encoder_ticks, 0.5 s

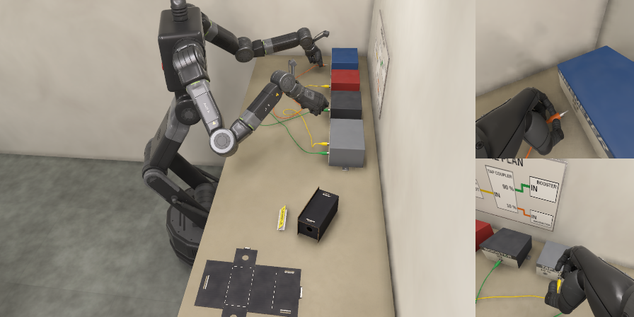R joints 20 46 -6 120 44 -82 55, 470 -289 173, 14 40 -91, 94 -34 0, 12, tips 17 28 106, 18 66 107, 6 44 74, -10 40 66, -22 39 60. L joints 45 13 -10 56 -4 -75 85, 658 327 21, 31 -29 -90, -28 -94 21, 2, tips 20 -35 106, 18 -57 108, 7 -45 63, -10 -43 55, -22 -42 51. Torso joints 373. Base. Camera 109 -1708 1112, 3 78 -63, 99 -9 -7
2273,2575,1979,3410,2549,1116,2678,12,17,28,106,18,66,107,6,44,74,-10,40,66,-22,39,60,2562,2192,1931,2686,2001,1200,3017,2,20,-35,106,18,-57,108,7,-45,63,-10,-43,55,-22,-42,51,373,0,0,2048

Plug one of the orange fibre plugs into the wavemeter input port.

2273,2575,1979,3410,2549,1116,2678,12,17,28,106,18,66,107,6,44,74,-10,40,66,-21,39,59,2604,2184,1925,2610,2012,1242,2984,0,20,-41,103,19,-52,105,7,-45,63,-11,-43,56,-22,-42,51,373,0,0,2048
